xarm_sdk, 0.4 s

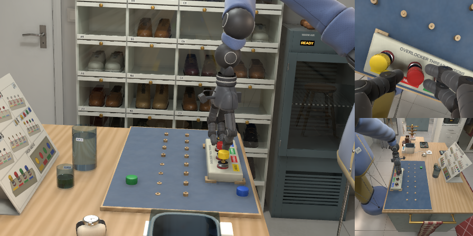R 523 -109 99, 0 -1 -100, 37 -93 1, 36, tips 0 -30 177, 15 29 178, -15 28 178. Camera 563 1376 610, 6 -96 -29, -100 -8 4
arm.set_servo_cartesian([522.9, -108.8, 99.3, 179.6, 0.4, 21.9])
arm.set_gripper_position(201)
arm.move_thumb(0.0, -30.0, 176.7)
arm.move_index(15.2, 28.7, 177.8)
arm.move_middle(-15.2, 28.4, 177.7)

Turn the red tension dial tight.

arm.set_servo_cartesian([521.1, -109.8, 99.3, 180.1, 0.5, 66.4])
arm.set_gripper_position(202)
arm.move_thumb(0.0, -30.1, 176.7)
arm.move_index(15.2, 29.0, 177.8)
arm.move_middle(-15.2, 27.7, 177.6)
